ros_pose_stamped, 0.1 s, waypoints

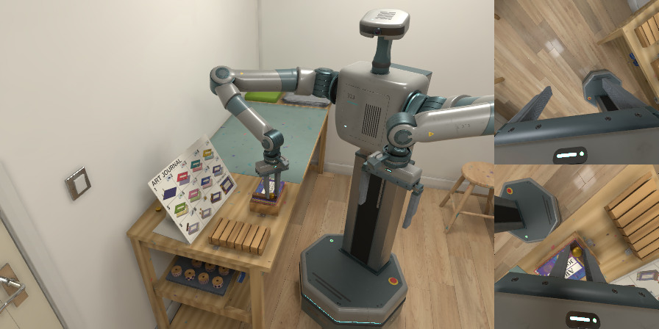R 426 -191 103, 1 0 -100, 95 -30 1, 33. L 473 312 349, 0 0 -100, 0 -100 0, 128. Base. Camera 1237 648 1013, -53 -65 -55, -76 65 -4
right_pose: {position: {x: 0.4264, y: -0.1907, z: 0.1027}, orientation: {x: 0.808, y: 0.590, z: 0.002, w: 0.003}}
right_gripper: {position: 0.0332}
left_pose: {position: {x: 0.4728, y: 0.3119, z: 0.3490}, orientation: {x: 1.000, y: 0.000, z: -0.001, w: 0.001}}
left_gripper: {position: 0.1280}
base: {forward: 0.0000, left: 0.0000, turn_left: 0.000}

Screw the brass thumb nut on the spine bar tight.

right_pose: {position: {x: 0.4268, y: -0.1909, z: 0.1023}, orientation: {x: 0.808, y: 0.589, z: 0.002, w: 0.004}}
right_gripper: {position: 0.0152}
left_pose: {position: {x: 0.4728, y: 0.3113, z: 0.3492}, orientation: {x: 1.000, y: 0.000, z: -0.001, w: 0.001}}
base: {forward: 0.0001, left: 0.0000, turn_left: -0.001}
